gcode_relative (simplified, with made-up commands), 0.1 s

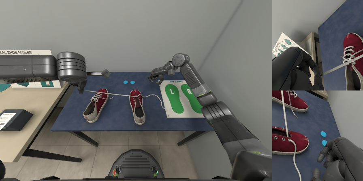R 559 -129 151, -7 4 -100, 47 88 0, 5, tips 18 32 106, 18 62 108, 6 43 74, -10 40 66, -22 39 60. L 400 274 257, -13 33 -94, -93 -37 0, 0, tips 17 -40 107, 19 -51 109, 6 -44 68, -10 -41 60, -22 -41 54. Base. Head 0 46. Camera 100 0 602, 66 0 -76, 0 -100 0

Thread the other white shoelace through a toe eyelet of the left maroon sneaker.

T2 G91 G1 X1.5 Y-4.4 Z-5.6 A-0.5 B-0.2 C0.0 S0.3
